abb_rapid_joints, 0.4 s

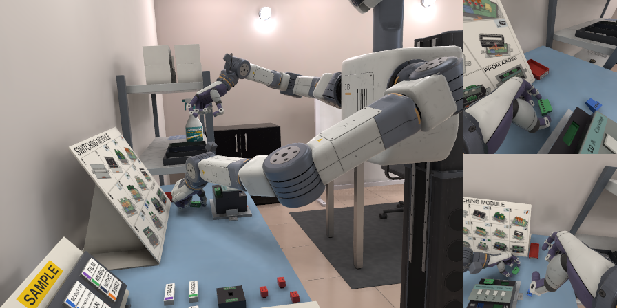R joints 120 82 -103 120 -95 59 -113, 515 -298 274, 13 48 -87, 97 -25 0, 33, tips 15 13 110, 15 80 111, 7 43 74, -9 40 66, -22 39 60. L joints 64 7 -81 70 71 -36 42, 572 -190 14, -28 -52 -81, -87 49 -1, 27, tips 16 -18 124, 15 -76 125, 6 -44 74, -10 -40 66, -22 -39 59. Torso joints 636. Base. Camera 560 860 351, -11 -98 -18, -99 12 -6
T_ROB_R: MoveAbsJ [119.9,81.6,-103.5,119.8,-95.0,58.7,-113.1], vmax, fine, tool0;
T_ROB_R: g_MoveTo 33.3;
T_ROB_R: Set_thumb [15.1,13.3,109.8];
T_ROB_R: Set_index [15.3,80.1,110.7];
T_ROB_R: Set_middle [6.5,43.2,73.8];
T_ROB_R: Set_ring [-9.5,39.9,65.9];
T_ROB_R: Set_little [-21.6,39.4,59.7];
T_ROB_L: MoveAbsJ [64.2,6.8,-81.2,70.0,70.6,-36.4,41.7], vmax, fine, tool0;
T_ROB_L: g_MoveTo 27.0;
T_ROB_L: Set_thumb [16.4,-17.9,124.4];
T_ROB_L: Set_index [15.3,-75.9,125.4];
T_ROB_L: Set_middle [6.3,-43.9,74.4];
T_ROB_L: Set_ring [-9.8,-40.4,65.7];
T_ROB_L: Set_little [-21.5,-38.9,59.5];
Set_torso [636.1];
Set_base [0.0,0.0,0.0];

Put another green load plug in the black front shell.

T_ROB_R: MoveAbsJ [119.8,81.6,-103.5,119.6,-95.0,58.6,-113.2], vmax, fine, tool0;
T_ROB_R: Set_thumb [15.1,13.4,109.8];
T_ROB_R: Set_index [15.3,80.0,110.7];
T_ROB_R: Set_middle [6.5,43.2,73.9];
T_ROB_R: Set_ring [-9.5,40.0,65.5];
T_ROB_R: Set_little [-21.4,39.4,59.8];
T_ROB_L: MoveAbsJ [64.0,6.7,-81.2,69.7,70.7,-36.2,41.4], vmax, fine, tool0;
T_ROB_L: g_MoveTo 19.6;
T_ROB_L: Set_thumb [14.5,-22.8,124.4];
T_ROB_L: Set_index [15.3,-70.9,125.4];
T_ROB_L: Set_middle [6.3,-43.9,74.6];
T_ROB_L: Set_ring [-9.9,-40.5,65.2];
T_ROB_L: Set_little [-21.2,-38.8,59.6];
